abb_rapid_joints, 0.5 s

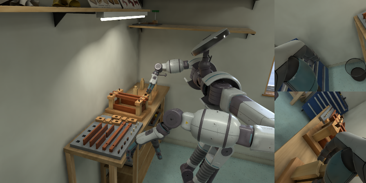R joints 113 117 -108 104 124 -62 -105, 361 -684 143, 33 -10 -94, 30 95 0, 50, tips 21 22 153, 29 93 155, 5 93 154. L joints 105 104 -88 131 72 -58 32, 479 496 266, 0 0 -100, -100 0 0, 119, tips 22 14 152, 30 -130 154, 6 -130 154. Torso joints 528. Base. Camera 547 1305 920, -3 -93 -37, -100 2 2
T_ROB_R: MoveAbsJ [112.9,116.6,-108.4,103.8,124.5,-62.1,-105.3], vmax, fine, tool0;
T_ROB_R: g_MoveTo 50.4;
T_ROB_R: Set_thumb [21.5,22.3,153.4];
T_ROB_R: Set_index [29.4,92.9,154.8];
T_ROB_R: Set_middle [5.5,93.4,154.5];
T_ROB_L: MoveAbsJ [105.1,104.4,-88.2,131.1,72.3,-58.2,31.9], vmax, fine, tool0;
T_ROB_L: g_MoveTo 119.0;
T_ROB_L: Set_thumb [21.5,13.6,151.9];
T_ROB_L: Set_index [29.9,-129.6,153.6];
T_ROB_L: Set_middle [5.8,-130.2,154.5];
Set_torso [527.6];
Set_base [0.0,0.0,0.0];

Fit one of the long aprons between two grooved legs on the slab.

T_ROB_R: MoveAbsJ [112.4,117.7,-105.9,104.9,124.3,-63.6,-104.0], vmax, fine, tool0;
T_ROB_R: g_MoveTo 50.9;
T_ROB_R: Set_thumb [22.1,21.8,153.4];
T_ROB_R: Set_index [29.3,93.0,154.7];
T_ROB_R: Set_middle [5.5,93.7,154.4];
T_ROB_L: MoveAbsJ [105.1,104.5,-88.2,131.1,72.4,-58.2,31.8], vmax, fine, tool0;
Set_base [-0.1,0.0,0.0];
